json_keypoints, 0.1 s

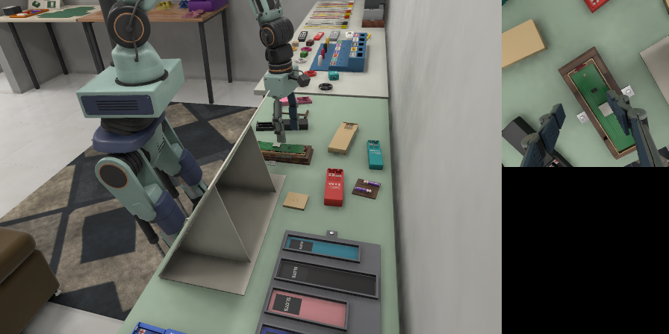R 445 -6 77, 10 -2 -100, -45 -89 -3, 70. Base. Camera 472 -951 588, -13 82 -56, 99 11 -6
{"arm": {"points": [433.5, -4.2, 196.4, 465.5, 34.2, 78.4, 425.1, -46.4, 75.6]}, "base": [0.0, 0.0, 0.000]}

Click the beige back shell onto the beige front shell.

{"arm": {"points": [478.2, 14.2, 195.7, 519.3, 44.0, 77.9, 454.8, -19.0, 74.1]}, "base": [0.0, 0.1, 0.000]}
